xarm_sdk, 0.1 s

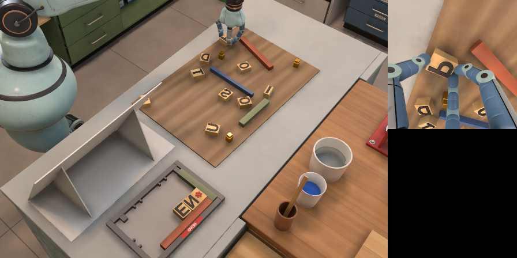R 526 -437 32, -1 0 -100, -15 -99 0, 30, tips 0 -46 146, 8 7 147, -9 7 147. Base. Camera -576 -1094 1116, 49 37 -79, 61 -79 1
arm.set_servo_cartesian([526.1, -437.3, 32.0, 179.8, 0.4, -8.7])
arm.set_gripper_position(179)
arm.move_thumb(0.0, -46.5, 146.1)
arm.move_index(8.3, 7.2, 147.4)
arm.move_middle(-9.1, 7.1, 147.0)
base.move(0.0, 0.0, 0.0)

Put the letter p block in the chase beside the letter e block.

arm.set_servo_cartesian([526.0, -437.4, 31.8, 179.8, 0.4, -8.7])
arm.set_gripper_position(89)
arm.move_thumb(0.0, -35.8, 143.6)
arm.move_index(7.6, 0.1, 145.2)
arm.move_middle(-8.8, -1.0, 145.0)
